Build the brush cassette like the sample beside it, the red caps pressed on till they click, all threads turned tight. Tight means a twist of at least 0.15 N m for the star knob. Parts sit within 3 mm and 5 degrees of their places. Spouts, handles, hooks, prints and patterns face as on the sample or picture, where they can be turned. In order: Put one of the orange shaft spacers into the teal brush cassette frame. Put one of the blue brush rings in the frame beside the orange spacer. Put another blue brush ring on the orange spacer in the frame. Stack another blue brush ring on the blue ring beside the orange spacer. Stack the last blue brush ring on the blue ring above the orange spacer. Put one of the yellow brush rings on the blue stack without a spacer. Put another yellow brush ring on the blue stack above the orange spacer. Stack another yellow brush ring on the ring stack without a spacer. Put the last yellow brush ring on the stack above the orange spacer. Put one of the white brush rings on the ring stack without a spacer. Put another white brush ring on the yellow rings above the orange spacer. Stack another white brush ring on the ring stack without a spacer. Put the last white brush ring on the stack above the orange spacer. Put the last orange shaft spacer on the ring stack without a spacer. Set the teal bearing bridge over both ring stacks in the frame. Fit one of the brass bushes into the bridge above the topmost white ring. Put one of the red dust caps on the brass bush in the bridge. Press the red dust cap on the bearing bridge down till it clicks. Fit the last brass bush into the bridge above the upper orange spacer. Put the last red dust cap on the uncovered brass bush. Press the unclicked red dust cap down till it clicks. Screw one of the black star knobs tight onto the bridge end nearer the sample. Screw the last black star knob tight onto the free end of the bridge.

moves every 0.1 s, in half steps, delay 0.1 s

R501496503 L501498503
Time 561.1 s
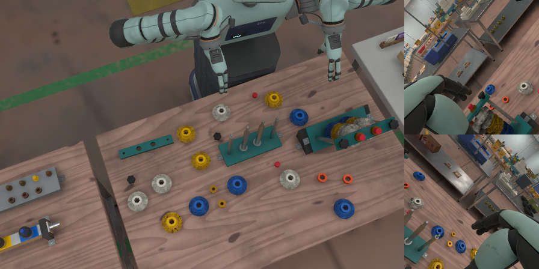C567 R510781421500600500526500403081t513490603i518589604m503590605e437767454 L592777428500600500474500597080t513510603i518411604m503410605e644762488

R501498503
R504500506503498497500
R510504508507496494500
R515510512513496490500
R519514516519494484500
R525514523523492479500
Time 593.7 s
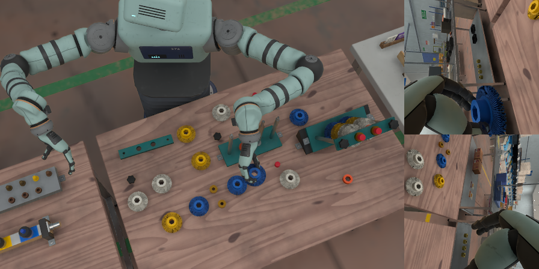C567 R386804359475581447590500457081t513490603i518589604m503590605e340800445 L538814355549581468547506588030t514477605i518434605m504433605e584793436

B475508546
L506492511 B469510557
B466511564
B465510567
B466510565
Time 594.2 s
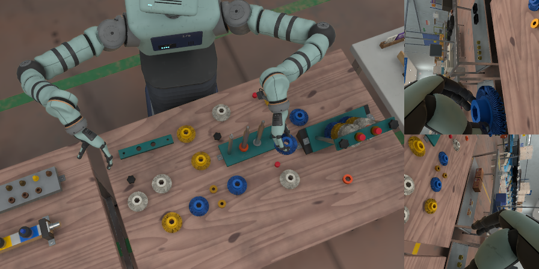C567 R418803363485581443597500474081t513490603i518589604m503590605e357800438 L569813385554581477530506595030t514477605i518434605m504433605e599793473

B469509558
B475508546
B483506532
B492503516
hold
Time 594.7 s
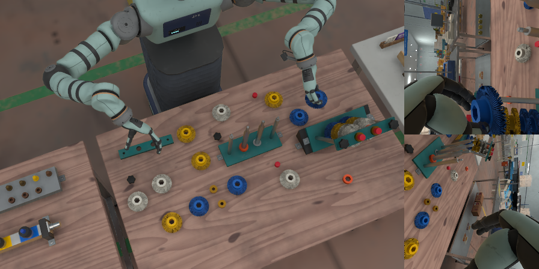C567 R452803372496581441600500494081t513490603i518589604m503590605e377800433 L595813424557581488511506599030t514477605i518434605m504433605e607793514

hold
hold
hold
hold
hold
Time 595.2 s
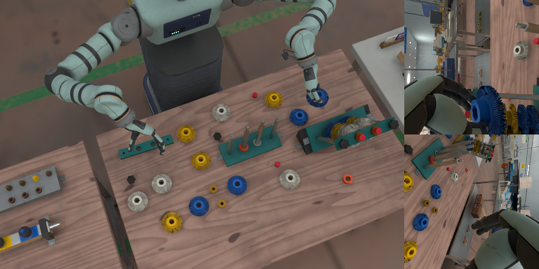C567 R453804371497581442600500494081t513490603i518589604m503590605e378800433 L595814424558581489510506599030t514477605i518434605m504433605e607793516

hold
hold
hold
R504506500500502500500t500501500i500499500m500499500 L491498501500504500500
R513518494500506500500t500506501i500494501m500493500 L480498496500512500500
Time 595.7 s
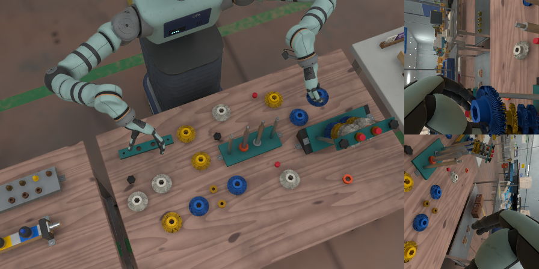C567 R453804371497581442600500494081t513490603i518589604m503590605e378800433 L595814424557581489511506599030t514477605i518434605m504433605e607793516

R527538485499512497500t500512501i500489501m500488500 L463502490500520500500
R540556475499516497500t500515501i500486501m500488500 L447504482500528500500
R547568469499520497500t500512500i500489500m500488500 L438502478500534500500
R550572466499522497500t500509500i500495500m500497500 L436500477500536500500
R554574467499522497500t500501500i500501500m500499500 L433502478497538501500
